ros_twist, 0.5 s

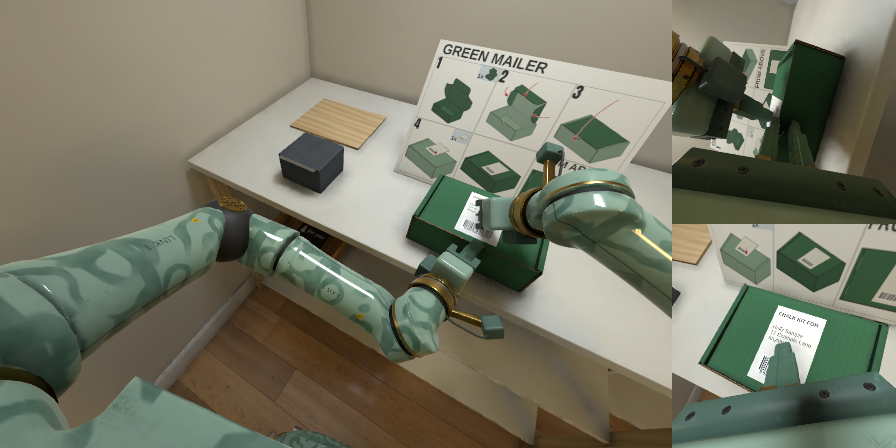R 588 -129 87, 60 19 -77, 32 -95 2, 0. L 514 -114 66, 89 -44 -15, -14 4 -99, 14. Base. Camera 178 25 474, 60 21 -77, 33 -94 0

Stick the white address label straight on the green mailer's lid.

right_twist: {linear: {x: -0.041, y: 0.012, z: 0.037}, angular: {x: 0.00, y: 0.00, z: 0.00}}
right_gripper: {position: 0.000}
left_twist: {linear: {x: 0.000, y: 0.000, z: 0.000}, angular: {x: 0.00, y: 0.00, z: 0.00}}
left_gripper: {position: 0.014}
cmd_vel: {linear: {x: 0.000, y: 0.000}, angular: {z: 0.000}}
